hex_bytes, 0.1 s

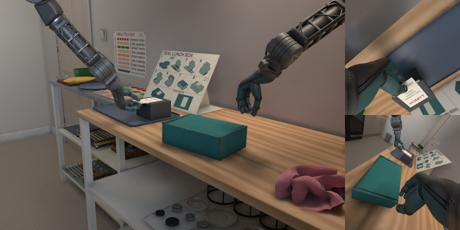R 242 257 987, 0 100 0, -55 0 83, 25, tips 15 27 125, 21 66 125, 4 67 125, -12 67 122. L -153 309 1341, 77 26 58, 21 -97 16, 0, tips 15 -38 124, 21 -53 126, 4 -53 125, -12 -55 122. Base. Camera 1250, 0 27 96, 100 0 0

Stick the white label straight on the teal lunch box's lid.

800800800800800800BE9800800800800800800800800800800800800800800800800800800FE780080C800800800800800800800800820801800800800
